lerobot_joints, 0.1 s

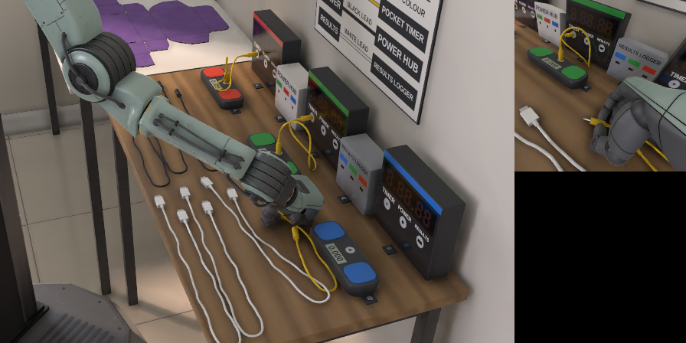R joints -3 26 48 43 -74 -65, 579 177 778, -30 15 -94, 47 88 0, 0, tips 23 42 128, 25 66 130, 8 53 85, -14 49 76. Torso joints 755. Base. Camera 1005 -902 1702, -34 75 -57, 90 43 4
{"j1.pos": -2.7, "j2.pos": 25.6, "j3.pos": 48.2, "j4.pos": 42.8, "j5.pos": -73.7, "j6.pos": -65.4, "grip.pos": 0, "thumb_x.pos": 22.6, "thumb_y.pos": 41.7, "thumb_z.pos": 127.5, "index_x.pos": 25.3, "index_y.pos": 66.5, "index_z.pos": 129.8, "middle_x.pos": 7.8, "middle_y.pos": 52.6, "middle_z.pos": 85.5, "ring_x.pos": -13.6, "ring_y.pos": 48.7, "ring_z.pos": 75.7, "t1.pos": 754.6, "forward.pos": 0.0, "left.pos": 0.0, "turn_left.pos": 0.0}

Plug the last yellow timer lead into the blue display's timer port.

{"j1.pos": -2.7, "j2.pos": 24.8, "j3.pos": 51.3, "j4.pos": 42.4, "j5.pos": -75.3, "j6.pos": -63.8, "grip.pos": 0, "thumb_x.pos": 22.6, "thumb_y.pos": 44.7, "thumb_z.pos": 126.5, "index_x.pos": 25.3, "index_y.pos": 62.5, "index_z.pos": 128.8, "middle_x.pos": 7.8, "middle_y.pos": 52.6, "middle_z.pos": 81.3, "ring_x.pos": -13.6, "ring_y.pos": 48.7, "ring_z.pos": 72.7, "t1.pos": 754.6, "forward.pos": 0.0, "left.pos": 0.0, "turn_left.pos": 0.0}
